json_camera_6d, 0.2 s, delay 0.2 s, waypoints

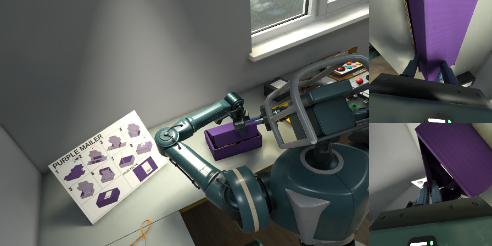R 293 0 1183, -87 26 42, 36 92 17, 7. L 257 24 1152, 32 51 80, -5 -83 55, 54. Base. Camera 1698, -19 -77 -61
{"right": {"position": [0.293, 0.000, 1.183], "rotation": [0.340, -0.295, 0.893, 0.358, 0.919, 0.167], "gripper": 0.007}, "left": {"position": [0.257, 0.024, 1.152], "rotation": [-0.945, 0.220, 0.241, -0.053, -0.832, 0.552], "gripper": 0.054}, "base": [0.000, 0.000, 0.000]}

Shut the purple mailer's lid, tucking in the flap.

{"right": {"position": [0.297, 0.009, 1.183], "rotation": [0.305, -0.380, 0.873, 0.348, 0.898, 0.269], "gripper": 0.005}, "left": {"position": [0.257, 0.035, 1.155], "rotation": [-0.948, 0.214, 0.237, -0.049, -0.831, 0.554], "gripper": 0.048}, "base": [0.000, 0.000, -0.001]}
